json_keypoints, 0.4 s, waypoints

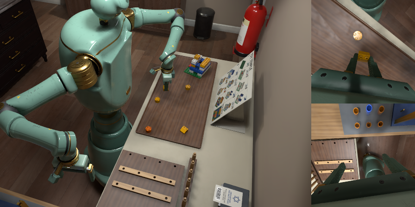R 158 -563 225, 0 0 -100, -99 -17 0, 110. L 321 164 95, 1 1 -100, -34 94 0, 31. Base. Camera 546 -927 1091, -18 68 -72, 96 28 2
{"right": {"points": [157.2, -562.7, 345.0, 221.7, -551.5, 225.2, 93.7, -573.8, 224.7]}, "left": {"points": [320.3, 163.6, 215.1, 312.5, 188.0, 95.2, 329.8, 140.4, 95.1]}, "base": [0.0, 0.0, 0.000]}

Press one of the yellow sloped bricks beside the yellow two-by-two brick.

{"right": {"points": [157.3, -562.3, 345.2, 221.7, -551.2, 225.4, 93.7, -573.6, 225.0]}, "left": {"points": [369.4, 294.5, 245.0, 363.7, 303.9, 125.1, 376.0, 288.1, 124.9]}}
